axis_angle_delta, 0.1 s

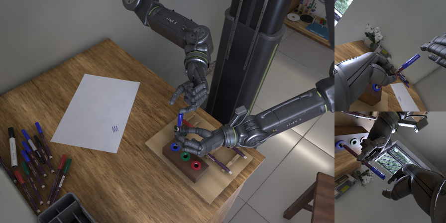R 451 133 220, 99 -3 -11, 2 100 -9, 11, tips 13 23 105, 13 55 105, 5 37 62, -8 33 56, -18 33 50. L 453 150 117, 37 -93 0, -93 -37 0, 5, tips 13 -31 104, 21 -48 105, 5 -48 105, -9 -36 47, -18 -35 42. Base. Camera 788 415 763, -44 -42 -79, -71 71 2

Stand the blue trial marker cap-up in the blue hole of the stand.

right position: 0.6 1.2 -1.0; rotation: 0.60 -0.80 -0.06 8.0; gripper: 1.1; thumb: 0.0 -0.1 0.0; index: 0.0 0.0 0.0; middle: 0.0 -0.1 -0.1; ring: 0.0 0.0 0.0; little: 0.0 0.0 0.0
left position: 0.7 0.0 0.1; rotation: -0.27 0.96 0.00 1.2; gripper: 0.0; thumb: 0.2 -1.6 -0.6; index: -0.2 0.8 -0.3; middle: 0.0 0.8 -0.4; ring: 0.0 0.0 0.0; little: 0.0 0.0 0.0
base: 0.0 0.0 0.0
